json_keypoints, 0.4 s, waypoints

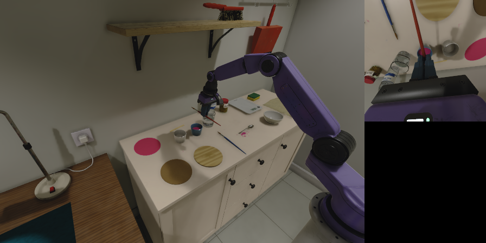R 635 -44 178, 17 1 -98, -5 100 0, 7. Camera 54 490 646, 69 -47 -55, -56 -83 0
{"arm": {"points": [613.7, -45.1, 296.3, 635.2, -57.1, 178.1, 633.8, -29.9, 178.2]}}

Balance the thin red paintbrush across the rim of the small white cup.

{"arm": {"points": [656.2, 36.0, 286.4, 677.1, 24.4, 168.2, 675.9, 49.0, 168.1]}}
